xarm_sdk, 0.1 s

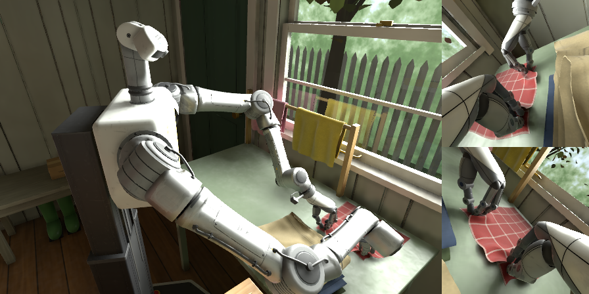R 759 -123 818, 7 11 -99, 54 83 13, 0, tips 17 41 134, 25 57 136, 7 57 136, -11 57 132. L 676 11 818, 12 -6 -99, -87 47 -13, 1, tips 17 -41 134, 25 -57 136, 6 -58 136, -11 -58 131. Base. Camera 189 -732 1598, 9 88 -46, 99 -12 -2
right.set_servo_cartesian([759.5, -122.8, 818.0, 172.5, 0.2, 146.8])
right.set_gripper_position(2)
right.move_thumb(16.9, 40.7, 134.4)
right.move_index(24.8, 57.0, 136.1)
right.move_middle(6.7, 57.4, 135.5)
right.move_ring(-11.4, 57.2, 131.8)
left.set_servo_cartesian([676.3, 11.3, 817.7, -172.3, 0.2, -118.2])
left.set_gripper_position(5)
left.move_thumb(16.9, -40.7, 134.0)
left.move_index(25.2, -57.1, 136.0)
left.move_middle(6.3, -57.8, 135.5)
left.move_ring(-11.1, -58.1, 131.3)
base.move(0.0, 0.0, 0.0)

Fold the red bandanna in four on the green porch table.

right.set_servo_cartesian([760.0, -121.3, 811.9, 172.3, 0.1, 146.8])
right.set_gripper_position(0)
right.move_thumb(17.9, 44.7, 134.4)
right.move_index(24.8, 51.0, 135.1)
right.move_middle(6.7, 52.4, 135.5)
right.move_ring(-11.4, 51.2, 131.8)
left.set_servo_cartesian([677.4, 11.5, 813.5, -171.8, 0.1, -118.1])
left.set_gripper_position(0)
left.move_thumb(17.5, -43.5, 134.4)
left.move_index(25.1, -51.1, 135.0)
left.move_middle(6.3, -52.7, 135.5)
left.move_ring(-11.1, -53.1, 131.3)
base.move(0.1, 0.0, 0.0)
